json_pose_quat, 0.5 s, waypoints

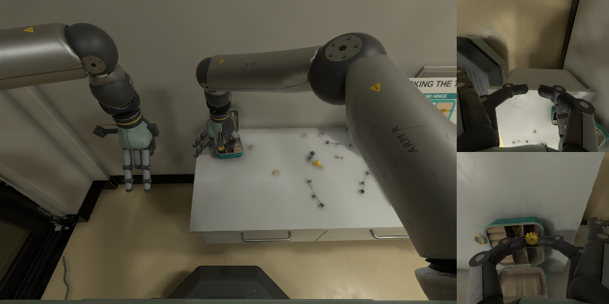R 602 28 35, 0 -1 -100, -13 99 -1, 17, tips 0 -19 128, 23 91 138, 0 15 131, -23 95 136. L 477 227 131, 1 0 -100, 100 -1 1, 14, tips 0 17 129, 23 -103 129, 0 -15 131, -23 -103 129. Base. Head 0 50. Camera 131 1 579, 64 0 -77, 0 -100 0
{"right": {"position": [0.602, 0.028, 0.035], "rotation": [0.002, 0.067, -0.998, 0.003], "gripper": 0.017, "thumb": [0.000, -0.019, 0.128], "index": [0.023, 0.091, 0.138], "middle": [0.000, 0.015, 0.131], "ring": [-0.023, 0.095, 0.136]}, "left": {"position": [0.477, 0.227, 0.131], "rotation": [0.004, 0.710, 0.704, 0.004], "gripper": 0.014, "thumb": [0.000, 0.017, 0.129], "index": [0.023, -0.103, 0.129], "middle": [0.000, -0.015, 0.131], "ring": [-0.023, -0.103, 0.129]}, "base": [0.000, 0.000, 0.000], "head": [0.001, 0.874]}

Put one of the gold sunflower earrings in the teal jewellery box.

{"right": {"position": [0.602, 0.028, 0.032], "rotation": [0.001, 0.067, -0.998, 0.003], "gripper": 0.021, "thumb": [0.000, -0.021, 0.129], "middle": [0.000, 0.017, 0.131]}, "left": {"rotation": [0.004, 0.710, 0.704, 0.005], "thumb": [0.000, 0.017, 0.128]}, "head": [-0.001, 0.874]}
